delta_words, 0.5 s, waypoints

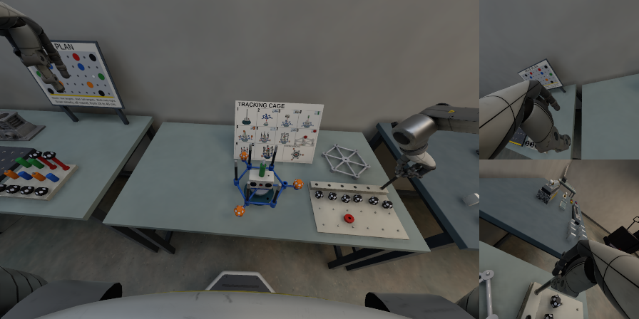R 643 546 387, 0 100 0, 97 0 -26, 4, tips 17 43 134, 26 64 134, 7 62 133, -11 43 72. L -403 173 384, 0 100 0, 47 0 -89, 35, tips 13 -16 134, 16 -87 136, 7 -47 80, -11 -43 71. Base. Camera 1485, 0 77 64, 100 0 0

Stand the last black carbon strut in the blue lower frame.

R left 1 up 29 close 4t501508498i500497499m499498499r500500499 L right 0 tipaway 0 open 1t500500500i500500500m500500500r500500500 B500500500
